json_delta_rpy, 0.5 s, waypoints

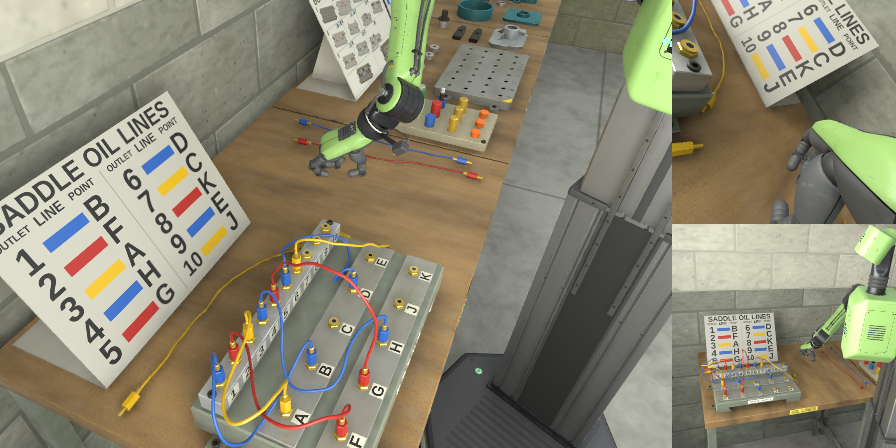R 228 -490 75, -17 -19 -97, 74 -67 0, 23, tips 16 21 107, 16 73 108, 7 43 75, -10 40 66. Base. Camera 855 127 706, -54 -53 -65, -72 70 3

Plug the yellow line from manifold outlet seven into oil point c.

{"arm": {"position": {"x": -29.0, "y": 18.7, "z": -17.7}, "rotation": {"roll": 0.9, "pitch": -5.5, "yaw": -31.0}, "thumb": {"thumb_x": -0.3, "thumb_y": 0.0, "thumb_z": 0.0}, "index": {"index_x": -0.2, "index_y": 0.0, "index_z": -0.1}, "middle": {"middle_x": 0.0, "middle_y": 0.0, "middle_z": 0.1}, "ring": {"ring_x": -0.1, "ring_y": 0.4, "ring_z": 0.5}}}
